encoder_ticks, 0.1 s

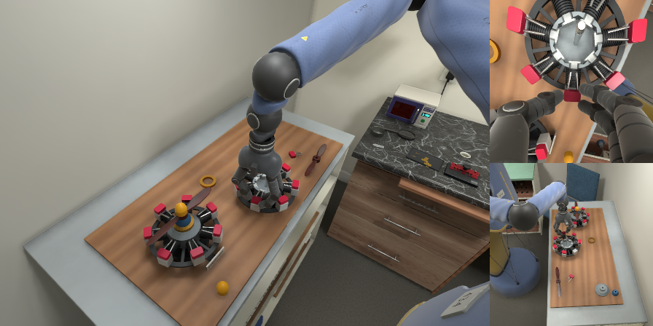R joints 116 32 -114 128 -70 11 -24, 591 -110 98, 0 0 -100, -90 -45 0, 24, tips 0 -24 177, 15 22 178, -15 22 178. Torso joints 637. Base. Camera 249 267 672, 54 -51 -66, -66 -75 4
3366,2417,755,3501,1251,2178,1778,24,0,-24,177,15,22,178,-15,22,178,637,0,0,2048

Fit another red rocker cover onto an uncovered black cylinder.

3376,2427,759,3499,1244,2190,1773,33,0,-32,177,15,30,178,-15,31,178,638,0,0,2048
